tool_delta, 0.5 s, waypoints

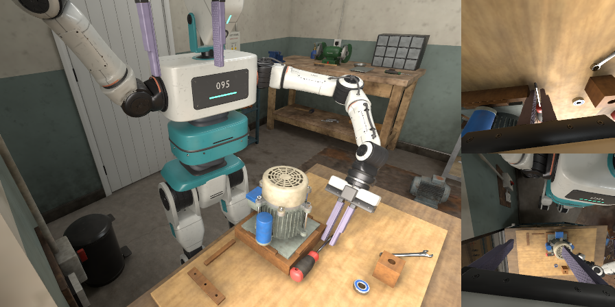R -84 93 532, 0 100 0, 82 0 57, 128. L 264 566 510, -42 84 -35, 70 5 -71, 13. Base. Camera 597, -1 49 87, 100 2 0

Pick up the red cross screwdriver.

L500500501500500500489
